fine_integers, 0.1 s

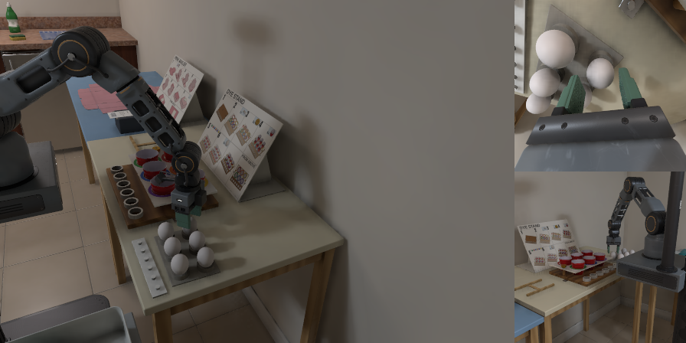R 487 -235 69, 0 -1 -100, 74 67 0, 54. Base. Camera 220 -1051 705, 44 75 -49, 88 -48 6
48693,-23537,6931,12661,28715,-64,5357,0,0,0

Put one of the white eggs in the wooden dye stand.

48671,-23526,4747,12659,28697,-67,5357,-7,0,0
